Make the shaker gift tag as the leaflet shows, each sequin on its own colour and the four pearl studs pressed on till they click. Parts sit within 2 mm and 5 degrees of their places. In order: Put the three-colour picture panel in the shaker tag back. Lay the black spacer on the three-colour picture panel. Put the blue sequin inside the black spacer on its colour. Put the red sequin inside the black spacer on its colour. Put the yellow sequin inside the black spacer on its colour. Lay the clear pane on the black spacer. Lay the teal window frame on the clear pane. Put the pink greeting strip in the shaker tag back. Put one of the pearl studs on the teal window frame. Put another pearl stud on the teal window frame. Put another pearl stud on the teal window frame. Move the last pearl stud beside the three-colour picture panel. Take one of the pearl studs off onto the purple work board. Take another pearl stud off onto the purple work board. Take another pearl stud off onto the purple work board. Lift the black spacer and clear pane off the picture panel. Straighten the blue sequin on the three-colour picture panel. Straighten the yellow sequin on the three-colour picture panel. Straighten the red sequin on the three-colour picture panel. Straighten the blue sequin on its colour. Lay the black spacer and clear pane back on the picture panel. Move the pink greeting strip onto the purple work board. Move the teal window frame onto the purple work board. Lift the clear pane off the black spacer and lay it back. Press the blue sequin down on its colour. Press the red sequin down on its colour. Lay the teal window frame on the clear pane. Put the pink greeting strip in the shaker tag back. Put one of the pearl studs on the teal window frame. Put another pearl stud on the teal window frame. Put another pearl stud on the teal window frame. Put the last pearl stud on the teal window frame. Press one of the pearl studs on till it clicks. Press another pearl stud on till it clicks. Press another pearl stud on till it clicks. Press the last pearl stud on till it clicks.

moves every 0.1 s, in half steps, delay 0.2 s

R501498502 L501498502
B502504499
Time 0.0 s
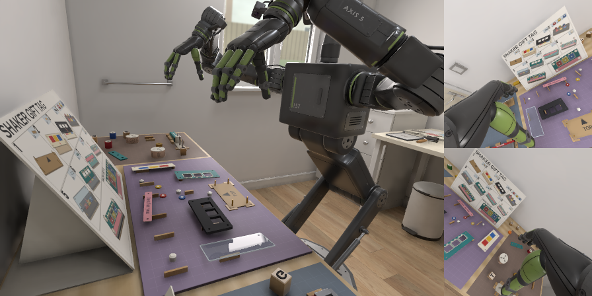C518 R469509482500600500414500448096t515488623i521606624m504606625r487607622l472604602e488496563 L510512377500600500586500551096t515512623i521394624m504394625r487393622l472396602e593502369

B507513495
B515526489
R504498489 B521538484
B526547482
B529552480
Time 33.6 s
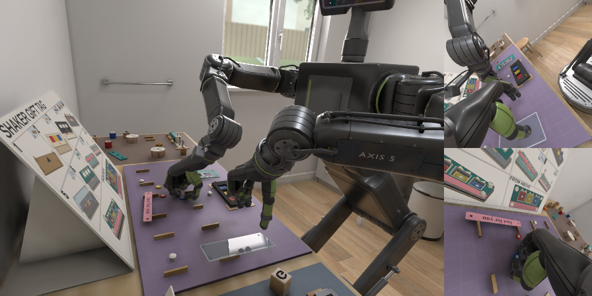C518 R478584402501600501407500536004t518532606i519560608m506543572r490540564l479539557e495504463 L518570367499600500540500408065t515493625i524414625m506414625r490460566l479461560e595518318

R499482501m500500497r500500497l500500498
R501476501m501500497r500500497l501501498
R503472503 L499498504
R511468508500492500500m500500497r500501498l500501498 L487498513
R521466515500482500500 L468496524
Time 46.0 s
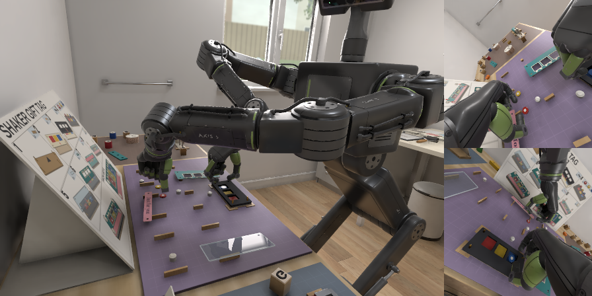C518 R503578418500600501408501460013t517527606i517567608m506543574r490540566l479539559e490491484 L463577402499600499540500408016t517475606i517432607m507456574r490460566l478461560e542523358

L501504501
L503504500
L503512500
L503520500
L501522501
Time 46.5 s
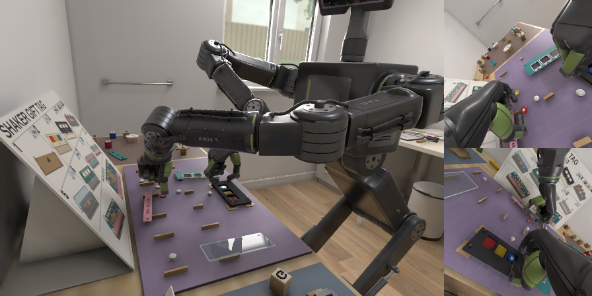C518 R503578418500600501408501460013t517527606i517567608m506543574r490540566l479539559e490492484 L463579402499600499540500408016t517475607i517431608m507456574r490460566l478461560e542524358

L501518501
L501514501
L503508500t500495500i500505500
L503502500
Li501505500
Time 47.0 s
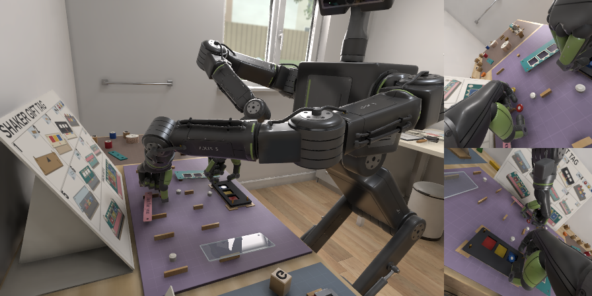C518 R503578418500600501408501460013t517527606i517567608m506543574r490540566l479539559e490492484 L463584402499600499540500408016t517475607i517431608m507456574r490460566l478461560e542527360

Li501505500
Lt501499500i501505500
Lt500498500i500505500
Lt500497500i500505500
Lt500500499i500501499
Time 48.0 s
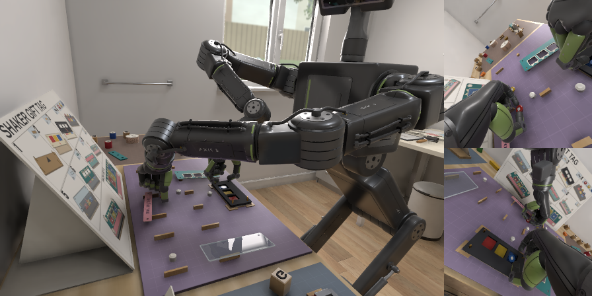C518 R503578418500600501408501460013t517527606i517567608m506543574r490540566l479539559e490492484 L463585402499600499540500408005t518469606i519441608m507456573r490460564l479461558e542527360

R489488506500492500500 L503488500m500500497r500500497l500500498
R472480514500484500500 L503482500
R442478530500468500500 L501476501m500500497r500499497l500499498
R418480543499454501500 L504470501
R407478549499450501500e512502630 L517466500
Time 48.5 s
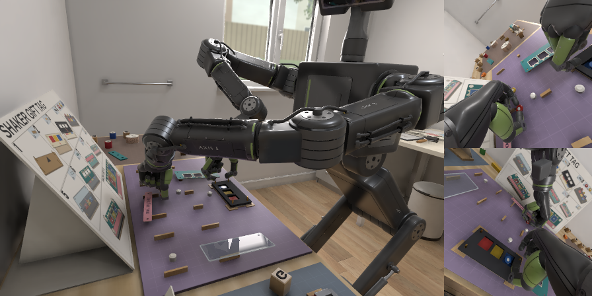C518 R500576419500600501411501454015t517526606i517568608m506543574r490540566l479539559e490490489 L463583402499600499540500408005t518468607i519440608m507456568r490460560l479461555e542526359

R411474545501452501500e515520619 L534462500m500499498r499499499l500499498e518476462
R432478532500462503500e513526583 L565470497
R456484519499474501500e509524551 L598478495
R480490509499486501500e504516524 L619490493
Re501506507 L624494493
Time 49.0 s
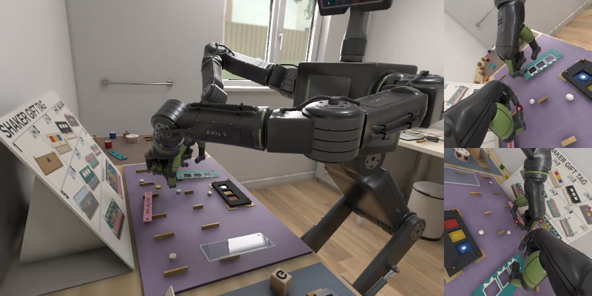C518 R478570429499600501436500423015t517525606i517569608m506543574r490540566l479539559e493491519 L470575402499600499540499408005t518468607i519440608m507455565r490458558l478459552e546521350

R501498501501500501500 L624502496
L619506499
L592514501
L559520500
L530520498
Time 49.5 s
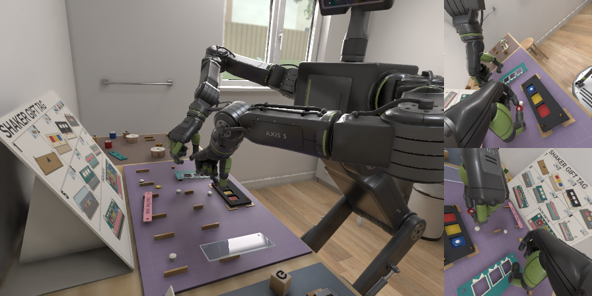C518 R475569431499600501441500419015t517525606i517569608m506543574r490540566l479539559e494493522 L501574401498600499540500408005t518468607i519440608m507455564r490458558l478459552e566519330

L511514500
L501506501
L500502500
L501500501
hold
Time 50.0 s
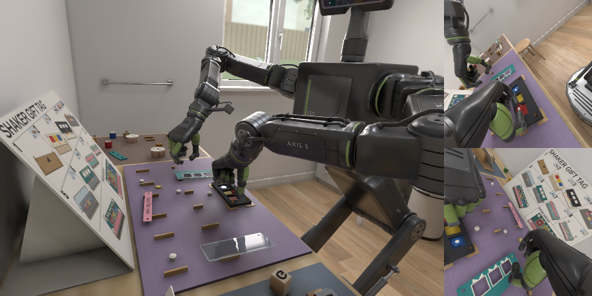C518 R475570431499600501441500419015t517525606i517569608m506543574r490540566l479539559e494493522 L509578401499600499540500408005t518468607i519440608m507455564r490458558l478459552e572521327

hold
hold
L500504500
L499510501
L499514501
L500510500
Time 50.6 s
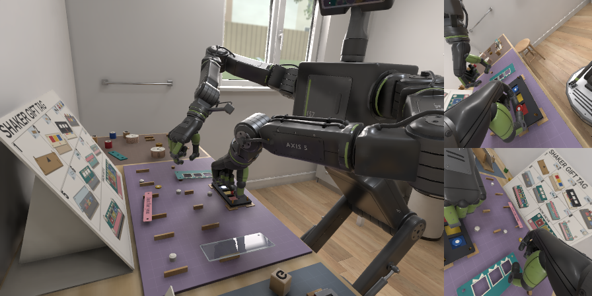C518 R475570431499600501441500419015t517525606i517569608m506543574r490540566l479539559e494493522 L509580401499600499540500408005t518468607i519440608m507455564r490458558l478459552e571522327

L501506499
L503504500t499498498i500504498
Lt500499499i500501499
Lt500501500i500499500
Lt500504501i500497500
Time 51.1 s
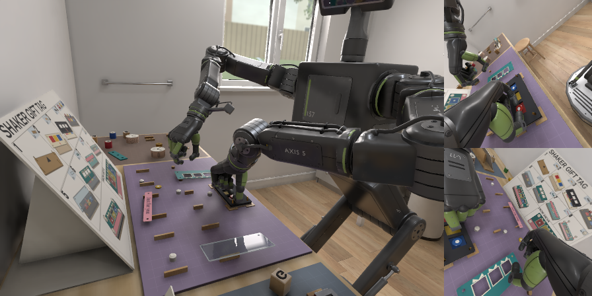C518 R475570431499600501441500419015t517525606i517569608m506543574r490540566l479539559e494493522 L509582401499600499540500408005t518468607i518440608m507455564r490458558l478459552e571523328

Lt500506501i500495500
Lt500504500i499494500m500501504r500500502l500501503
Lm500501507
Lm500501507r500501506
R501498499 Lm500500505l500500502
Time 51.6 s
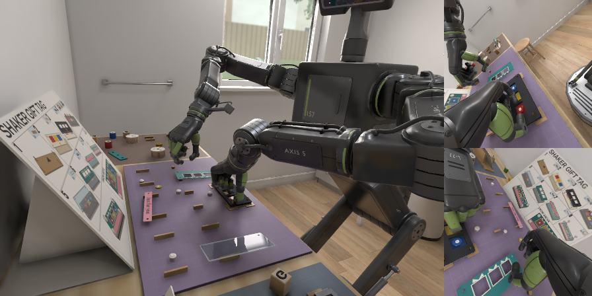C518 R475570431499600501441500419015t517525606i517569608m506543574r490540566l479539559e494493522 L509582401499600499540500408013t518473607i518435608m507456566r490458559l478460553e571523328

R494502492 L500496500m500500503r500501505
R483506483 L500490500r500500502l500500502
R463512469 L501482501m499500501r500500502e499486499
R447518457 L503476497l501500502e499482499
R442520451 L503474483497500500500m500500501
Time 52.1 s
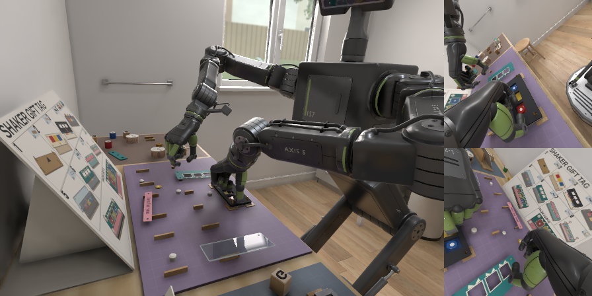C518 R472571428499600501441500419015t517525606i517569608m506543574r490540566l479539559e493493520 L509581401499600499540500408013t518473607i517433608m507456573r490459565l478460557e571523328

R443518452 L505476466496502499500
R457512464 L507480436494502497500l500501501
R476510479 L506484405491502497500
R490508490 L509482388490504496500
R499508499 L510476384490504496500l501500501e541482481
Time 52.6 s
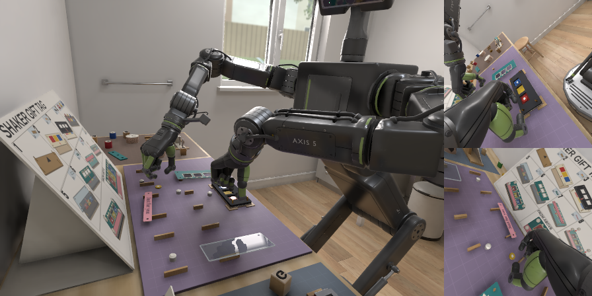C518 R459576416499600501441501419015t517525606i517569608m506543574r490540566l479539559e489496505 L510576390500600496539496408013t518473607i517433608m506456574r490459566l478460559e575519325

R501504501 L509474385489502494500t499499500e534480486
L506474394490502496500e528478488
R500500503 L505480421493502496500e514484494
L504488453494502497500e508494497
L501496482
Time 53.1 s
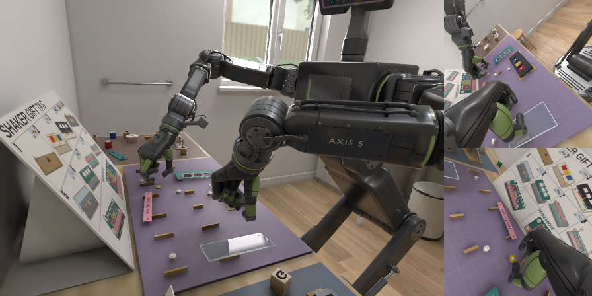C518 R458578416499600501441500419015t517525606i517569608m506543574r490540566l479539559e488498504 L512570360504599488536487408013t517473607i517433608m506456574r490459566l479461560e586515320

L501504496
L501504501
L500502503
hold
L501500501
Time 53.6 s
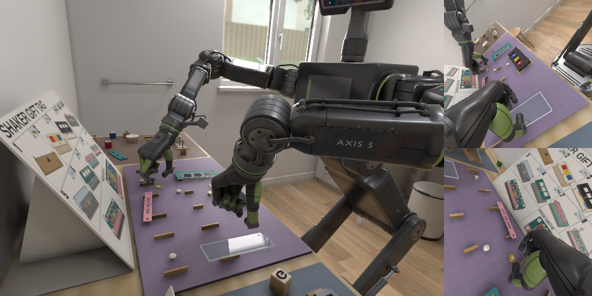C518 R458578416499600501441500419015t517525606i517569608m506543574r490540566l479539559e488498504 L512570356505599486535485408013t517472607i517433608m506456574r490459566l479461560e587514320

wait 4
L501498504
hold
hold
hold
R501510501
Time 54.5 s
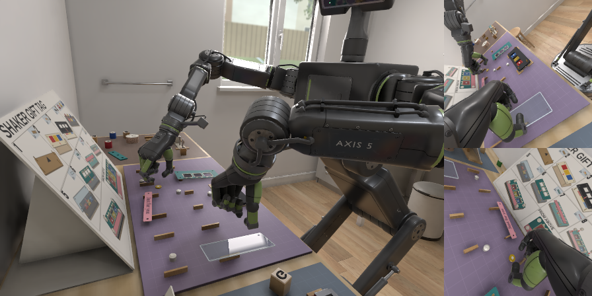C518 R458578416499600501441500419015t517525606i517569608m506543574r490540566l479539559e488498504 L512570356505599486535485408013t517472607i517433608m506456574r490459566l479461560e587514320

R501522501
R501526501
R501520501
R501514501
R501508501t500505500i500495500
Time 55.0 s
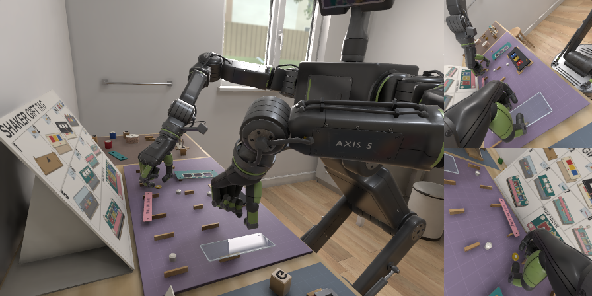C518 R458582416499600501441500419015t517525606i517569608m506543574r490540566l479539559e488500503 L512570356505599486535485408013t517472607i517433608m506456574r490459566l479461560e587514320

R501504501
Ri500495500
Rt500502500i501495500
Ri501495500
Rt500502500i500495500
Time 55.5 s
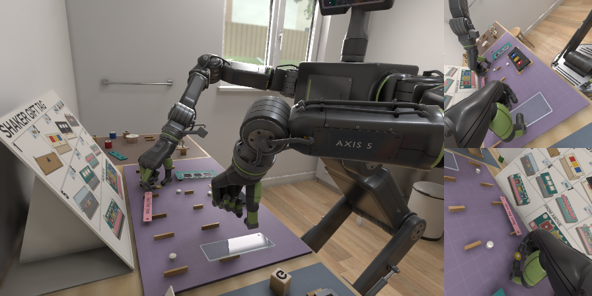C518 R458584415499600501441500419008t517530606i518564608m506543574r490540566l479539559e488502503 L512570356505599486535485408013t517472607i517433608m506456574r490459566l479461560e587514320

Rt500503500i500495500
Rt500499500i500499500
Rt500501498i500498498m500500499r500500499
Rt501503498i501497498m500500497r500500497l500500497
R500498503l501500497
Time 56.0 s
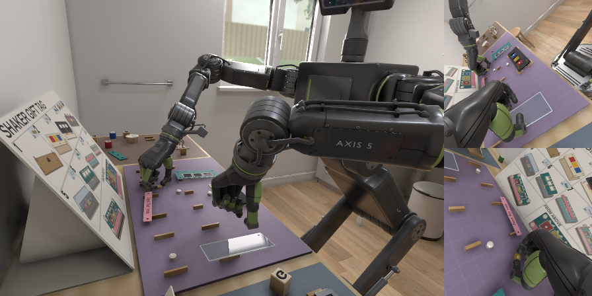C518 R458584415499600501441500419006t517531607i518560608m506543574r490540566l479539559e488502503 L512570356505599486535485408013t517472607i517433608m506456574r490459566l479461560e587514320

R500494503i501496499m500500497r500500497
R501492501m500500497r500500497l501501498
R501488501m500500497l500500498
R501482501m500500497r500500497l500500498
R503476500m500500497l500501498
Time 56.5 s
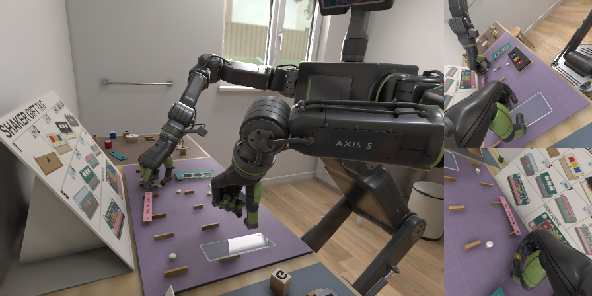C518 R458583416499600501441500419005t518532607i519560608m506543569r490540561l479540556e488502503 L512570356505599486535485408013t517472607i517433608m506456574r490459566l479461560e587514320

R506470500
R518464498500504500500t499503498m500501498r500501499l500501499
R538460495501512499500
R576470491501522499500
R609480486500532500500r500501499l500501499
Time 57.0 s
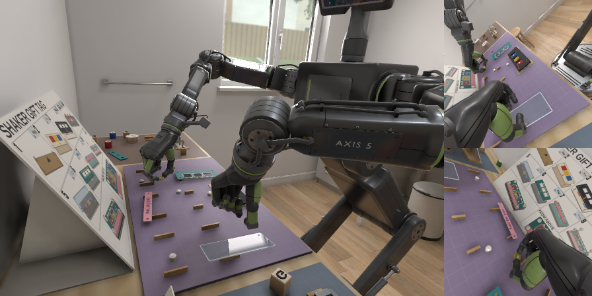C518 R460576415499600501439500421005t518532607i519560608m506544565r490540559l478541553e488498504 L512570356505599486535485408013t517472607i517433608m506456574r490459566l479461560e587514320

R626490484500538500500e500488455
R630494482500540500500e499490429
R629502484500540500500r500501499e502498409
R620508484500538500500
R590516491500528500500 L500498503
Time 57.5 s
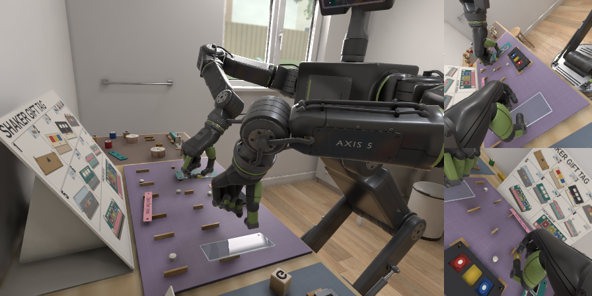C518 R490573412499600502418500443005t518532607i519560608m506544565r490541558l478542552e489494496 L512570356505599486535485408013t517472607i517433608m506456574r490459566l479461560e587514320

R558522495500518500500
R525518500
R507512501501502499500
R500506503
hold
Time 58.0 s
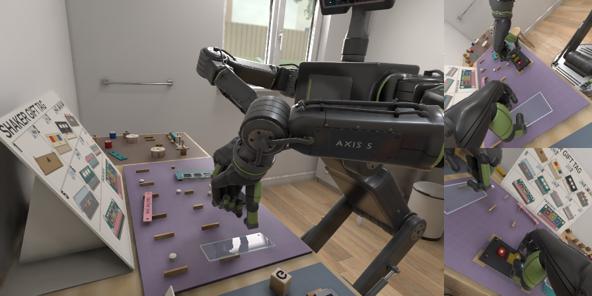C518 R507577409499600501409499459005t518532607i519560608m506544565r490542557l478542552e490497477 L512570356505599486535485408013t517472607i517433608m506456574r490459566l479461560e586514320

hold
R500500503
hold
hold
hold
hold
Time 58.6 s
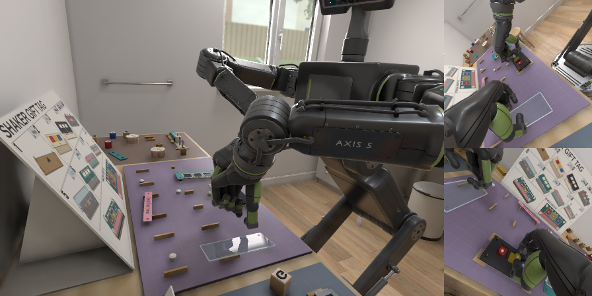C518 R507578409499600502409500459005t518532606i519560608m506544565r490542557l478542552e490498477 L512570356505599486535485408013t517472607i517433608m506456574r490459566l479461560e587514320

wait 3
Lt500501501i500499502m500500501
Lt501507508i499491510m499499511
Lt501521517i501477517m498487534
Lt500532515i503467513m499457547
Lt500530508i506473505m501443537
Lt498520500i506486499m502453516
Lt498509499i504495499m501474502
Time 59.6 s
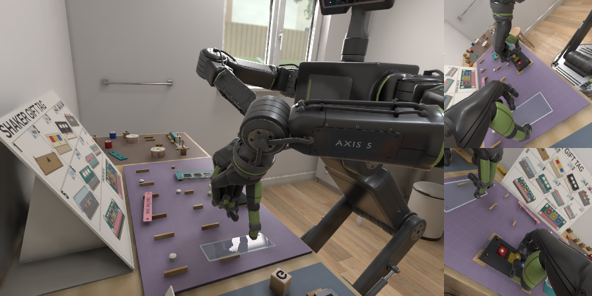C518 R507578409499600502409500459005t518532606i519560608m506544565r490542557l478542552e490498477 L512570356505599486535485408066t518498624i519403626m504431619r490459566l479461560e587514320

Lt498503499
hold
hold
R500504503t500502499i500495497 L501500501t499492501i500505501m500505499
R500508503t501504498i501493496 L501502501t499484501i500512501m500512499
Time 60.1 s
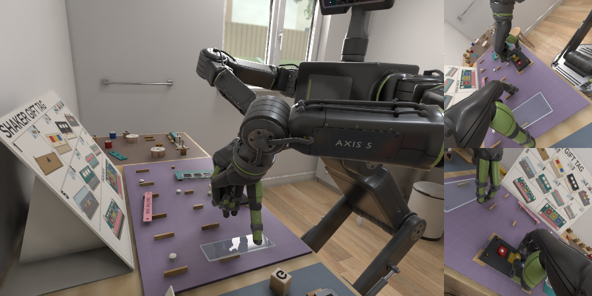C518 R507578409499600502409500459005t518532606i519560608m506544565r490542557l478542552e490498477 L512570356505599486535485408096t516512623i524394624m506394626r490459566l479461560e587514320

R501512501t501506497i502492495m500500499 L501502501t500485501i500513501m500511500
R501510501t500504498i501494497m500501498r499501499l500500499 L501502501t500488500i500511500m500513500
R501506501t499502499i500496498 Lt500489500i500511500m500513500
R501504501t500501499i500497498m500501500 L500502503t500493500i500511500m500512500
Ri501499500m500499501r501500500l500500501 L500502503t500495500i500504500m500505500
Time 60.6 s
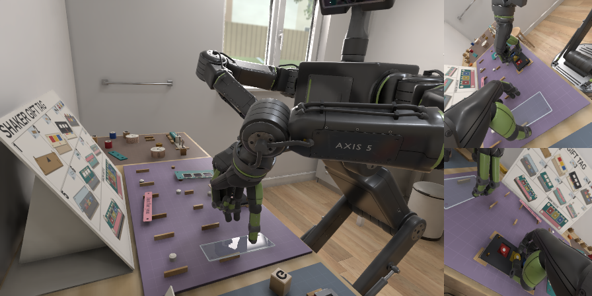C518 R507581410499600502409500459005t518532607i518560608m506545564r490543557l478542552e490500477 L512571356505599486535485408070t515494624i524410626m506409625r490459566l479461560e587514320

Rt501499500i501501500r501499501 L501502501t500499500i500499500m501500500
Rt500496501i500503500 L501500501t500495500i500501500m500501500r500500499l500500499
Rt500494501i500506500 L501502501t500499500i500503500m500502500r500501500l500501500
R500494503t499496500i499506500m500500502r500500502l501500501 Lt500496500m500503500r500500499l500500499
R500490503 L500502503t500501500i500500499m501500500r500500501l500500501
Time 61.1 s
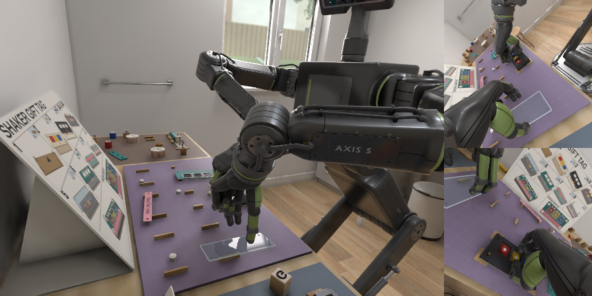C518 R507581409499600502409500459008t518530607i519562608m506544564r491542557l478542552e490500476 L512572356505599486535485408054t515486624i524417626m506417625r490459566l479461559e587515320

R501482501m500499504r500499502l500500501 L500502503i500501500m500501500
R503478503t500500499m500499505r500498503l500499502 L501504501t500502500
R500484503m500500506r500498504l501498503 L501510501
R500492503m500500505r500498503l500499503 L501518501r500500499
Rr500500502l500500503 L500522503
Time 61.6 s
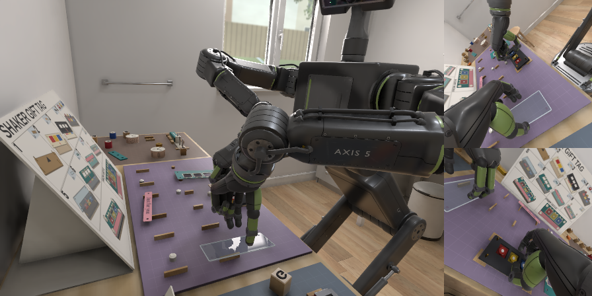C518 R507578409499600502409500459013t518527607i518567608m506543570r491540561l478541554e490498477 L512574356505599486535485408052t515487624i524420626m506419625r490460567l479461560e586515320

Rm500500502r500500502l500500502 L500520503i500499500
Rr499501503l501499503 L500514503
L501508501t500494500i500506500m500506500
Lt500498500i500501500m500501500
L501500501497498500500t500493499i500503499m500502499r500500499l500500498
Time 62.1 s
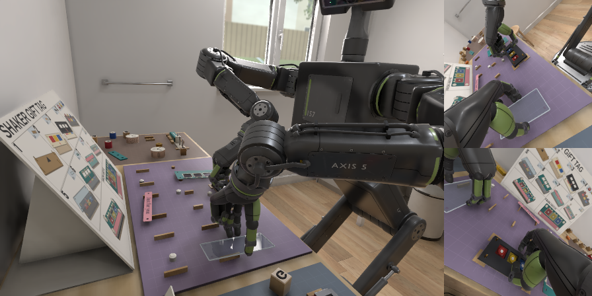C518 R507578409499600502409500459013t518527606i518567608m506543574r490540565l479539559e490498477 L512579356505599486535485408053t515487624i524419626m506419625r490460566l479461560e586518320

Lt501493499m500502499r500500497
R499498504t499499500i499501500 L501500501500500500500t501492499i500503499m500504499l501500497
R489490511 Lt501492499i500503500r500500497
R475480526500502500500 L501498501t501491499i500503500m500505499r500500497l501499498
R451480547499504499500 L500496503t501490499i500504500m500506499l500500498
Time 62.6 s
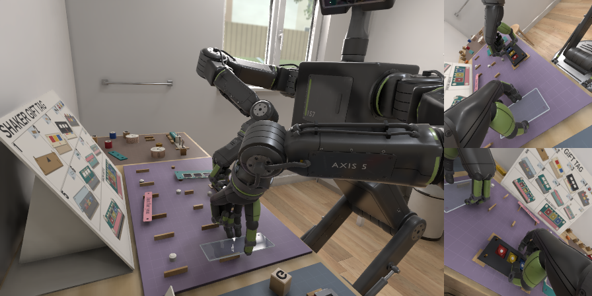C518 R507577410499600502409500459014t517527606i517567608m506543574r490540566l479539560e490498477 L512579356505599485536484408047t515484624i524423625m506421625r490460563l479461557e586518320

R430484566499506499500 L501496501t500491499r500500497l500500498
R417480576499506501500 L501492501t500491499i499504500m500506499r500499497l500500498
R414474578499506501500 L501490501t501489499i499505500m500507499l501499498
R414472578500506500500 L503486503r500499498l501499498
R414470578500506500500e523484599 L503484503
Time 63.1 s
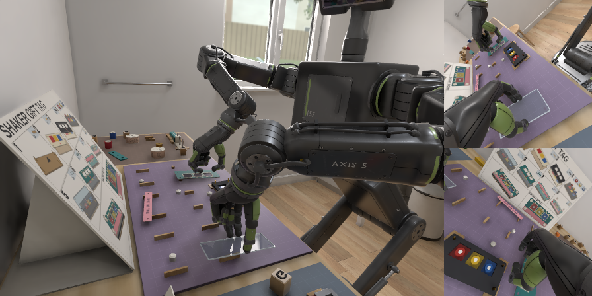C518 R490572424499600501407500463014t517526606i517568608m506543574r490540566l479539560e489494497 L512578356505599485536484408043t515481624i524424625m506421625r490459559l479460554e586518320

R413470580500506500500 L501480501t501489498r500499498l500499498
R411470578500508500500 L500476503500502500500
R411470578500508500500 L499474513500510500500
R414472578501506501500 L500478528503522497500r499499499l500499499
R416474577501506501500 L500482551507542496500e456492516
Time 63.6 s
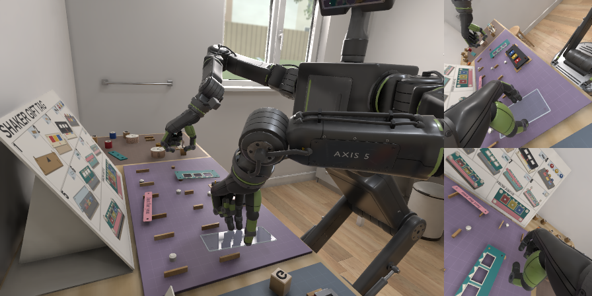C518 R466565445500600501405501469014t517526606i517568608m506543574r490540566l479539560e495492524 L512574356505599485534484407043t515481624i523424626m507421625r490458557l479459551e587517320

R421474571499506501500 L498486571508560494500
R441478554499504501500 L496490583508570494500
R465486533 L498496588508572494500
R486492514e503496503 L498498588510574496500
Re500492497 L499500586508574497500
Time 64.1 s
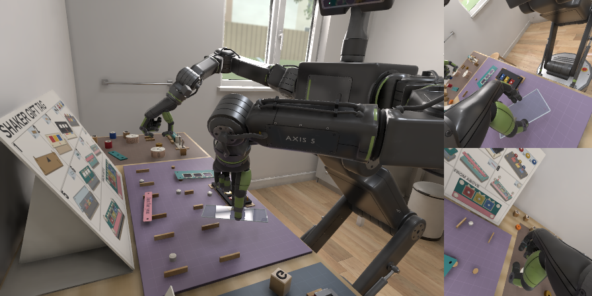C518 R446559462500600501404500473014t517526606i517568608m506543574r490540566l479539560e501494538 L511570373503599490487490401043t515481624i523424626m507421625r490457556l478458551e573516326

L499498586507574499500
L499500586508574500500
R503498500 L498502585508572500500e431502578
L499502578507568501500
L499504558504552501500
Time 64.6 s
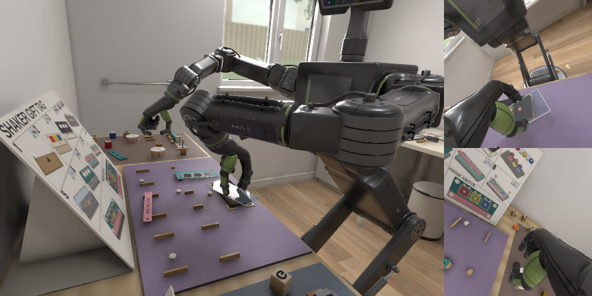C518 R445559464500600501404500473014t517526606i517568608m506543574r490540566l479539560e502493538 L510571397500600497426498432043t515481624i523424626m507421625r490457556l478458551e552519342

L500506534503530500500
L503508514501514501500
L503508503
L501506499
hold
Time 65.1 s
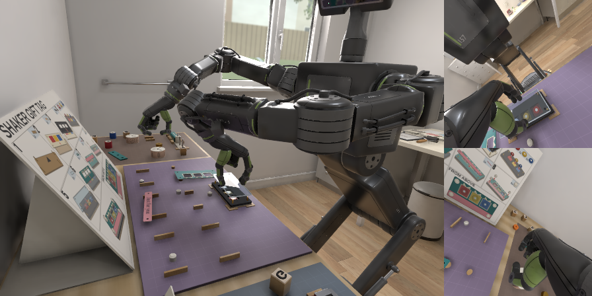C518 R445559464500600501404500473014t517526606i517568608m506543574r490540566l479539560e502493538 L509573408499600500408499461043t515481624i523424626m507421625r490457556l478458551e542520356

hold
hold
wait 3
R503496497 L503498497
R504496496 L504498496
hold
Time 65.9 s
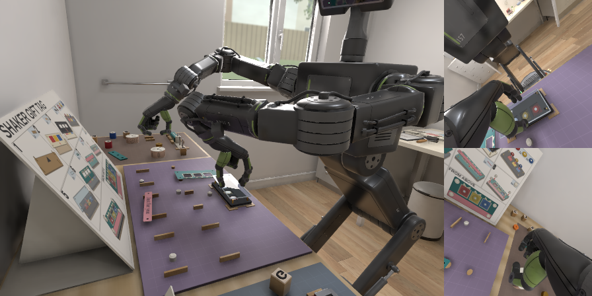C518 R445559464500600501404500473014t517526606i517568608m506543574r490540566l479539560e502493538 L509573408499600500408499461043t515481624i523424626m507421625r490457556l478458551e542520356

hold
hold
L503504500501496499500
L503508500501494499500
L501508499
L501506499
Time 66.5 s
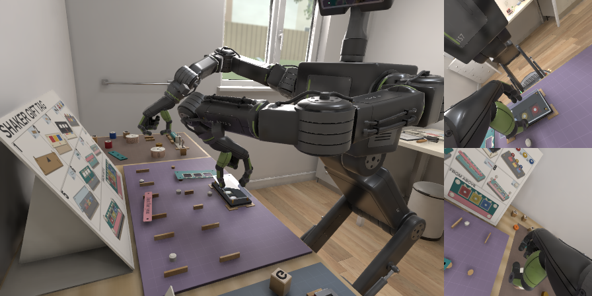C518 R445559463500600501404500473014t517526606i517568608m506543574r490540566l479539560e502493538 L509574408499600500408499460043t515481624i523424626m507421625r490457556l478458551e543521356

L503506500
L504506499
hold
hold
hold
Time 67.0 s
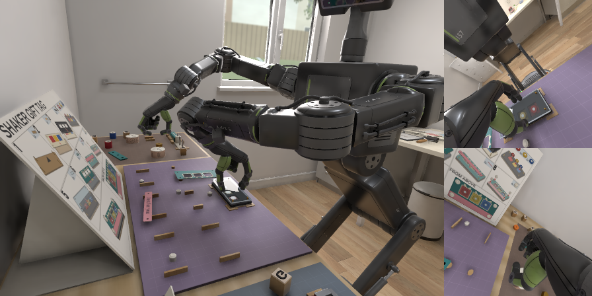C518 R445559463500600501404500473014t517526606i517568608m506543574r490540566l479539560e502493538 L509576408500600500409500458043t515481624i523424626m507421625r490457556l478458551e543522356

L503502500
L503506500
L503506500
L501504499i500504499
Lt501494499i500501499m500504499r500501502l500501501
Lt501502500i500496500m500499500r500502507l501502505
